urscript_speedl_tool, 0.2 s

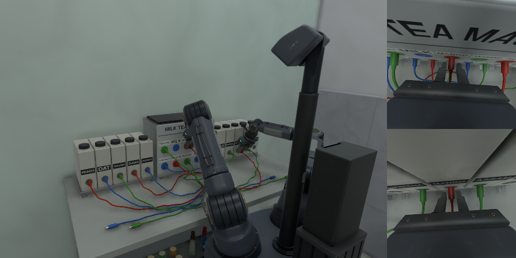R 316 560 1488, -26 87 43, 86 0 52, 24. L -8 465 1291, -26 86 43, 86 0 51, 24. Base. Camera 632, 1 27 96, 100 -3 0

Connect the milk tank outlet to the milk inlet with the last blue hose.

speedl(in_tool([0.003, -0.001, -0.037, 0.00, 0.00, 0.00]), a=5) # right
rq_move(199) # right
speedl(in_tool([0.000, 0.001, -0.060, 0.00, 0.00, 0.00]), a=5) # left
rq_move(200) # left
set_base([0.000, 0.000, 0.00])
